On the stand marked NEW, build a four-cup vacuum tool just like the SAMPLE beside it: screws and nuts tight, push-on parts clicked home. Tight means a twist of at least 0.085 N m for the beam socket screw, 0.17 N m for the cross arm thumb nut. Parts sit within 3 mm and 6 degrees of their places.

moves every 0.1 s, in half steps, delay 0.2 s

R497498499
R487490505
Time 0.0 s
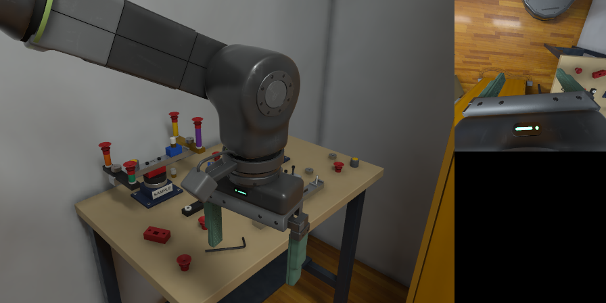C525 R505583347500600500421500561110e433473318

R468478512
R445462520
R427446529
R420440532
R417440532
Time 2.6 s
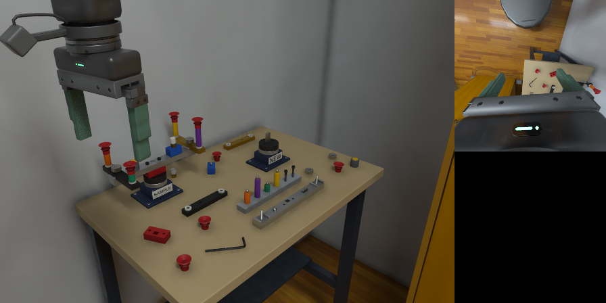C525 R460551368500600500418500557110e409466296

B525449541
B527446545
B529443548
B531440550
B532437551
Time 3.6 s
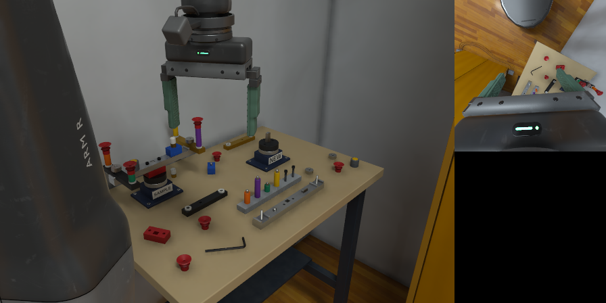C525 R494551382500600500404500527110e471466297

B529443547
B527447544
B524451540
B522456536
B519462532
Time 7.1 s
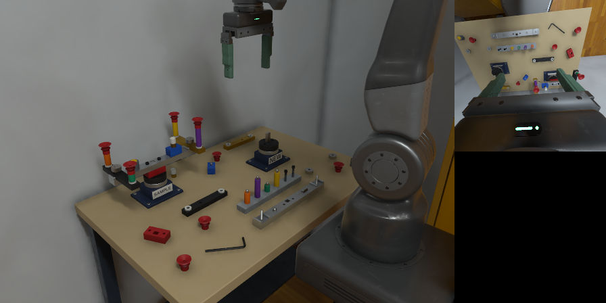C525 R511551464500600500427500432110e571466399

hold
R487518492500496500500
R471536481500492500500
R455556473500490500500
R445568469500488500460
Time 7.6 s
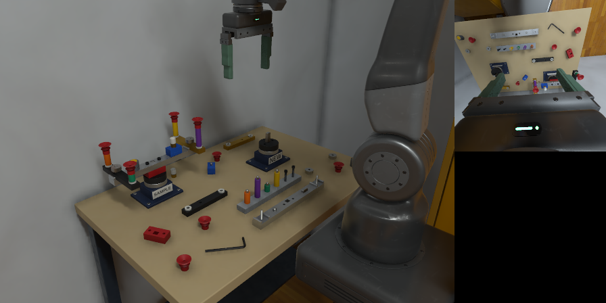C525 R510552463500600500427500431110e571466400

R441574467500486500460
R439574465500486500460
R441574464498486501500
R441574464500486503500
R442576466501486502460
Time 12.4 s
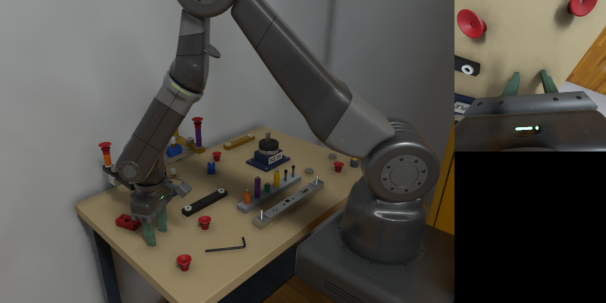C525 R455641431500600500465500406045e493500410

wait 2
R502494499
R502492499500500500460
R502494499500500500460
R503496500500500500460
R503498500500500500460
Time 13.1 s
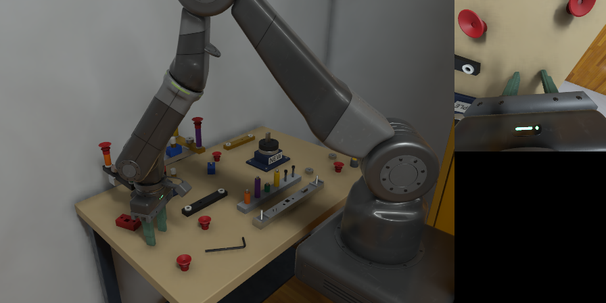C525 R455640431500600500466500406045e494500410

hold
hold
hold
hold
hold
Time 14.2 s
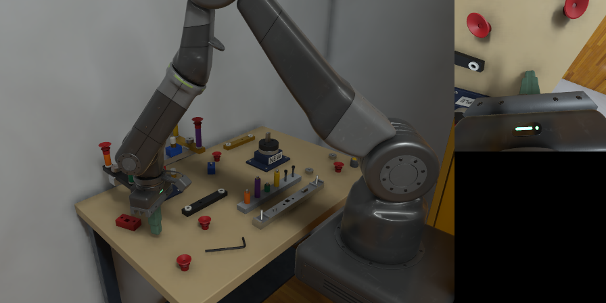C525 R455635431500600500465500406000e496497409

R503466500
R503482500
hold
hold
hold
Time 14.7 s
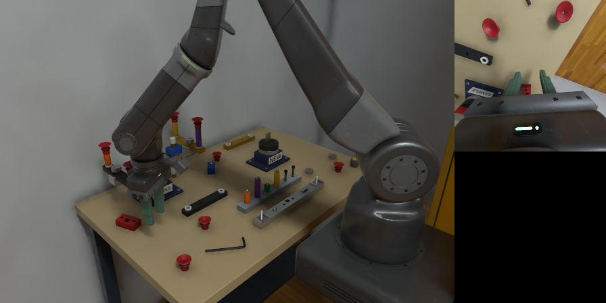C525 R455626431500600500465500406039e503491408

R504490495498492497500
R506482491497482492500
R507476490496476488500
R507474490496470485500
R506474491496466485500
R501476492499466486500
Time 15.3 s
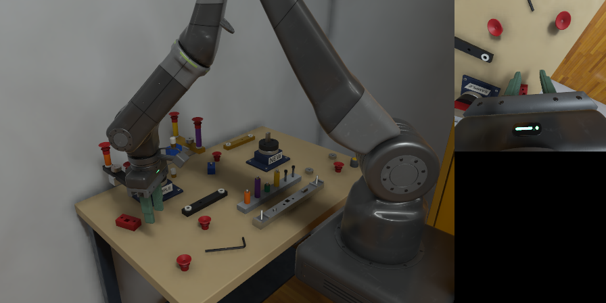C525 R456623430505600499476500403039e504490408

R497478492501468484500
R491482492500468483531
R481488491501466484500
R477496492502466486500
R474504495504466485500
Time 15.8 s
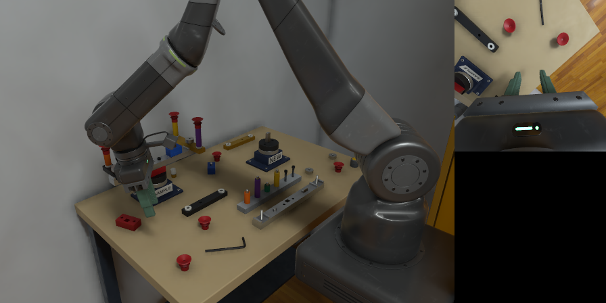C525 R455617427520598501507500400039e502491405

R472508496504466485500
R473510497505468484500
R474510499506468485500
R473510500508466487500
R472508503509466488500
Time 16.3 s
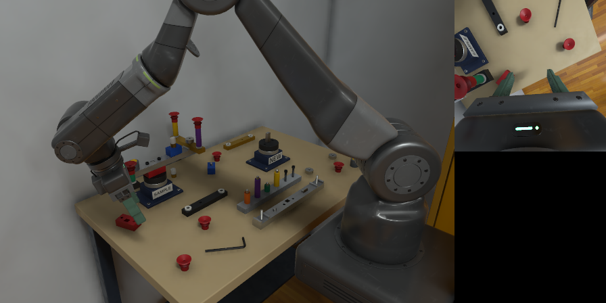C525 R447618426532594513538500408070e493500401

R474506505509468488500
R472504506509468488500
R472504509512466489500
R471506511512466489500
R474508515512466489500
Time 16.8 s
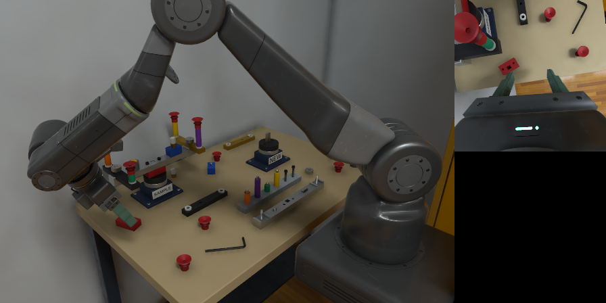C525 R439621427537588530565499424070e486508396

R476508518513466490500
R484512522514466492500
R490516527512470493500
R501522532508480497500
R507524532504488499500
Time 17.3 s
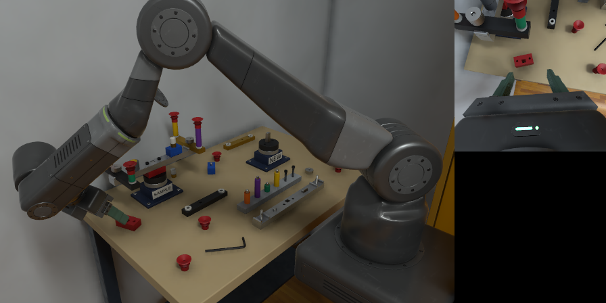C525 R432623431532580552586499448070e481516392

R508514521
hold
hold
hold
R507510510501502502500
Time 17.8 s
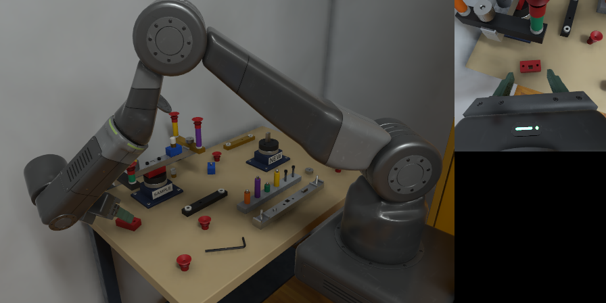C525 R432628437527577558591499458070e479518394

R511524519
R516536528500502500500
R517540533
R515532526
R512522516500500500460
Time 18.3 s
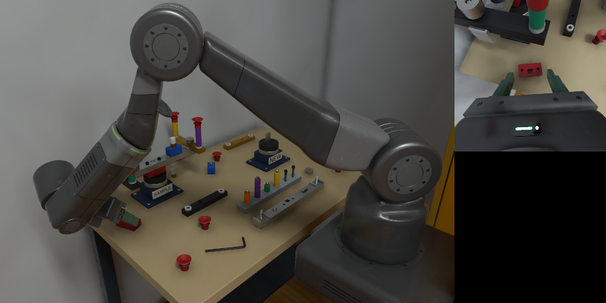C525 R434634442528577558590500456070e478520396

R507510510500500500460
R504502505501500502460
R503498500501500502460
R503498498500500500490
R502498499500500500490
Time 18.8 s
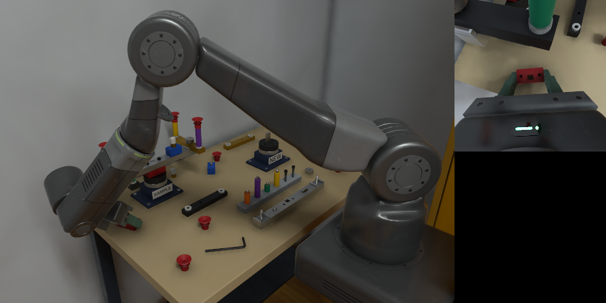C525 R436638445528576558590500456055e476523399

R503498500500500500490
R503498500
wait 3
R494478485
R486454468500504500500
R480432450500514500500
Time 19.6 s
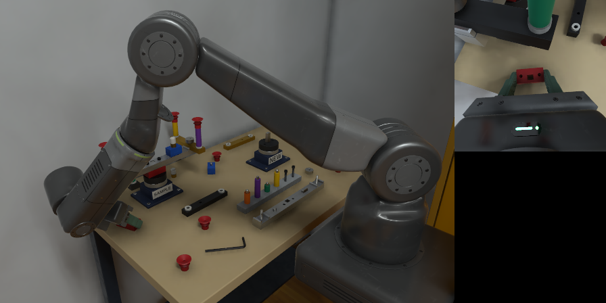C525 R436638445529576558590500456055e476523399

R478422439500524500500
R476416433500528500500
R476414433500528500500
R476414433500528500500
R477412435500528500500
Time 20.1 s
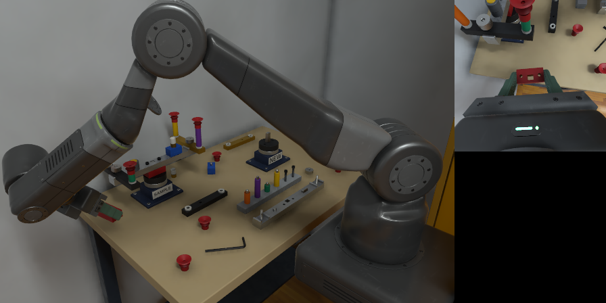C525 R429619430538577552581500441055e479518392

R488410447500528500500
R505410464500530500500
R538430507500530500500
R566456548500528500500
R579478573499528498500
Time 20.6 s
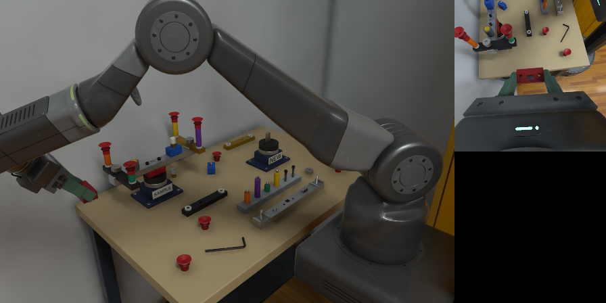C525 R426596416550577541563501422055e481516387

R580490578500528500500
R580494578500528500500
R580494575500528500500
R579494576500528500500
R579496576500528500500
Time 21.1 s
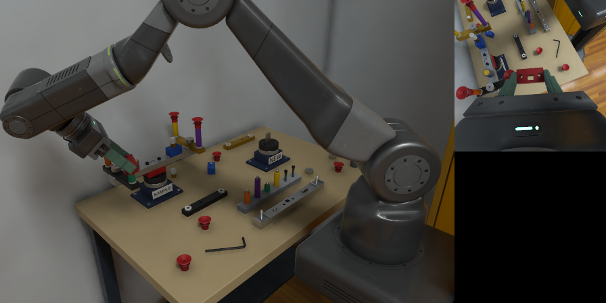C525 R447592436559577526540500408055e490503401

R579494576500528500500
R577494577502528499500
R577494577502528499500
R576494576500528500500
R578494574500528500500
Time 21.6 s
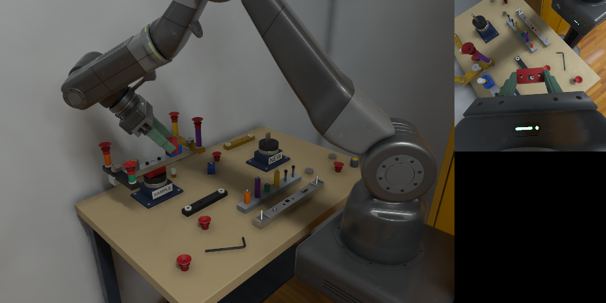C525 R468591457564577509514500401055e499496416

R578496574500528500500
R577494577500526500500
R577494577500526500500
R576494576502528499500
R576496576502528499500
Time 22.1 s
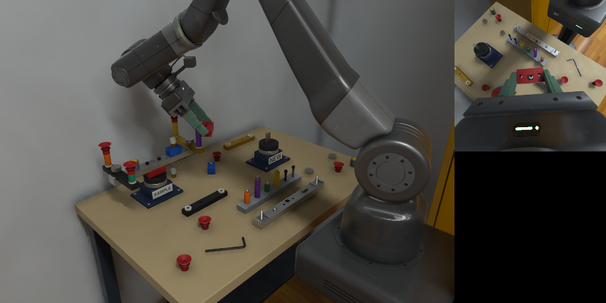C525 R488590478563577492488499401055e508493431

R576496576500528500500
R576496576500528500500
R573494575502526499500
R573496575502526499500
R573498575500528500500
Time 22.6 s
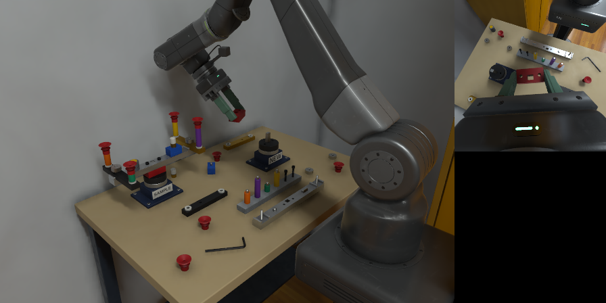C525 R508589499559577475462499408055e517494448

R573502575500528500500
R571518572500528500500
R563538565502528499500
R546566545502526499500
R526584525500524500500
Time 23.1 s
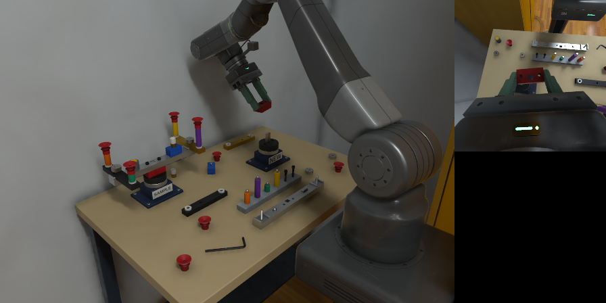C525 R528592519550577460439499421055e527501465

R510578510500518500500
R501558502
R499528496503502500500
hold
R500498497
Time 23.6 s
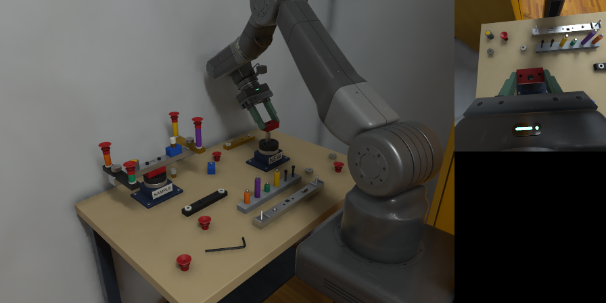C525 R532610525544576453427500432055e529514478

hold
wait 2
R498498497
hold
R498498497
hold
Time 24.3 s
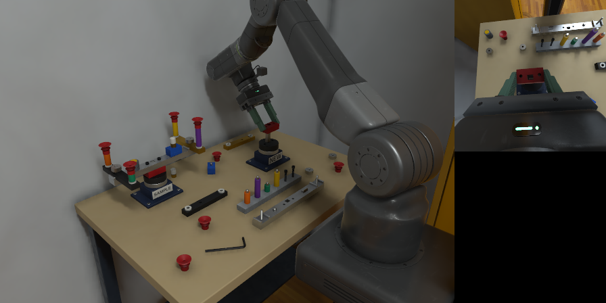C525 R532610524544577453427500432055e529514478

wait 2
R500500497
R502504499499500498500
R500508500
R500510500
R500510497
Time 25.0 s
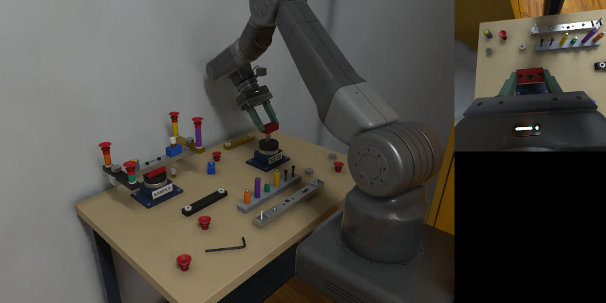C525 R532611524544576453427500432055e528515478

R500510497
R500510497
R500510497
R500508497
R500510497
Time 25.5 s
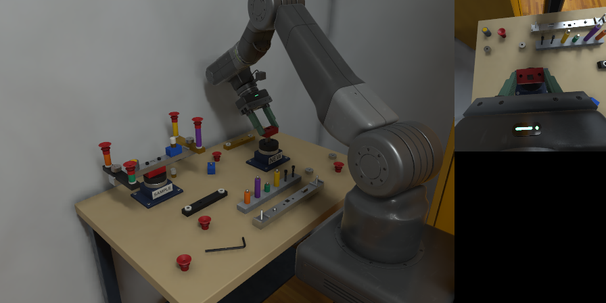C525 R532614525544576453427500432055e528517479

R500510497
R500510497
R500510497
R500510497
R500510497
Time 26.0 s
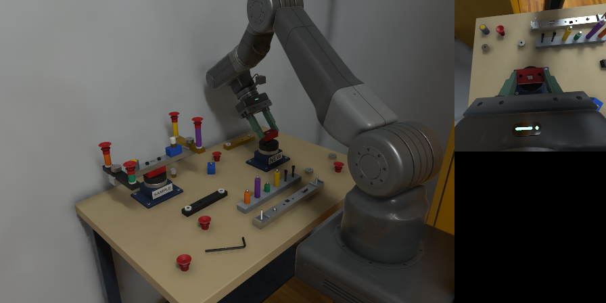C525 R532617524544576453427500432055e527518480

R500508497
R500508497
R500510497
hold
hold
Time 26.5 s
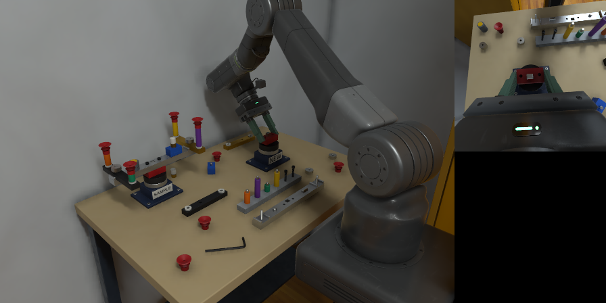C525 R532620524544576453427500432055e527520481

R500502497500500500512
hold
hold
hold
hold
hold
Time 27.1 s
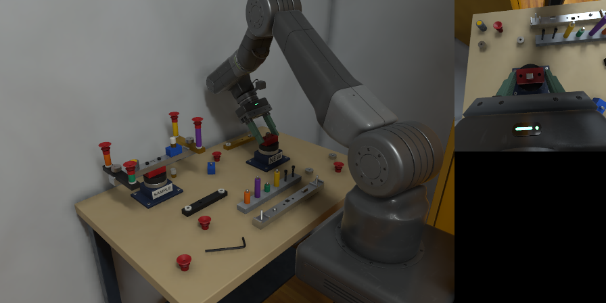C525 R532621524544576452427500432067e527521481

R500496500
R492482506500502500500
R484466512501506502500
R486466491506516505500
R494478462510528507475
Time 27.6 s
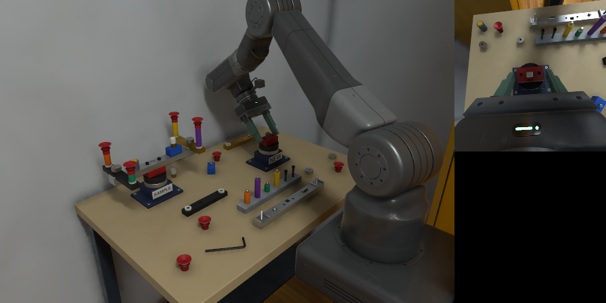C525 R531619526543576452426500433067e527521481

R501486444513534508500
R504492442513534508500
R506494444513534508500
R506494444513534508500
R506492444514534505500
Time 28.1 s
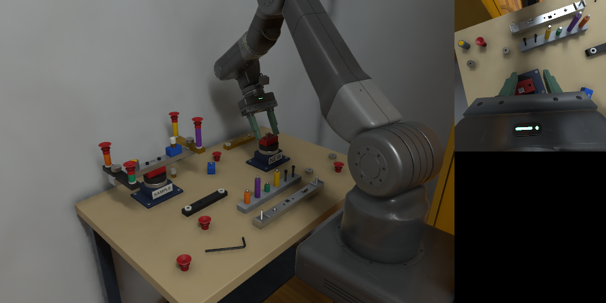C525 R530615515525584451411500455044e532508475

R506492444514534505500
R506494444515534504500
R508494444515534504500
R507492445516532501500
R508492447516532501500
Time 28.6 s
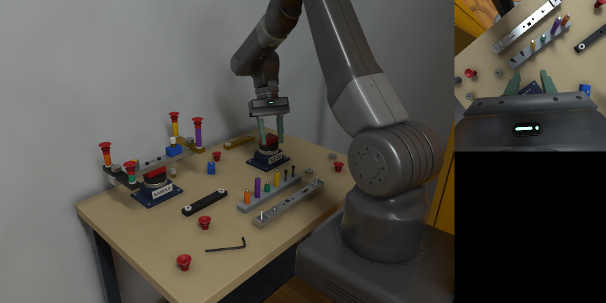C525 R531614500507591458401500485042e540494464

R507494445516534501500
R510494446514534499500
R510492446513534498500
R511492447515534496500
R511494447515532496500
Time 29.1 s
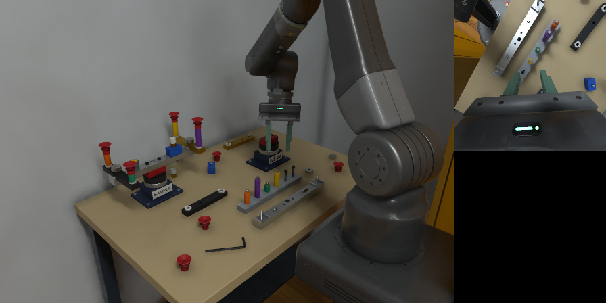C525 R534612486495596471401500517042e546482450

R511496444514532495500
R511502444512534493500
R511506447514534492500
R511514452514532492500
R511524454514532492500
